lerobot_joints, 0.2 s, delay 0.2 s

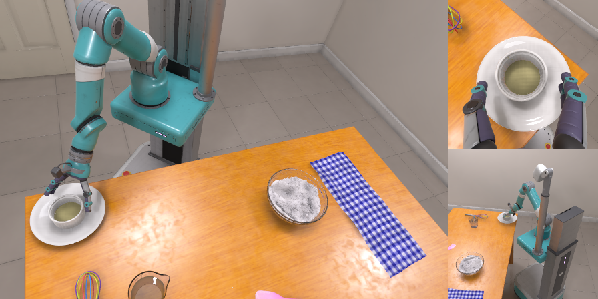R joints -3 37 125 6 -23 96, 521 24 824, 62 3 -78, 5 -100 0, 106, tips 0 -63 122, 10 63 123, -10 63 123. Torso joints 512. Camera 787 480 1620, -64 -14 -76, -39 91 16
{"j1.pos": -3.0, "j2.pos": 37.0, "j3.pos": 124.5, "j4.pos": 6.1, "j5.pos": -23.2, "j6.pos": 95.8, "grip.pos": 100, "thumb_x.pos": 0.0, "thumb_y.pos": -63.3, "thumb_z.pos": 122.0, "index_x.pos": 9.7, "index_y.pos": 62.7, "index_z.pos": 123.2, "middle_x.pos": -9.7, "middle_y.pos": 62.5, "middle_z.pos": 123.3, "t1.pos": 511.8}

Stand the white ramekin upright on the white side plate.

{"j1.pos": -3.1, "j2.pos": 22.1, "j3.pos": 130.3, "j4.pos": 3.7, "j5.pos": -12.3, "j6.pos": 92.7, "grip.pos": 100, "thumb_x.pos": 0.0, "thumb_y.pos": -63.4, "thumb_z.pos": 122.1, "index_x.pos": 9.7, "index_y.pos": 62.5, "index_z.pos": 123.3, "middle_x.pos": -9.7, "middle_y.pos": 62.4, "middle_z.pos": 123.4, "t1.pos": 511.7}
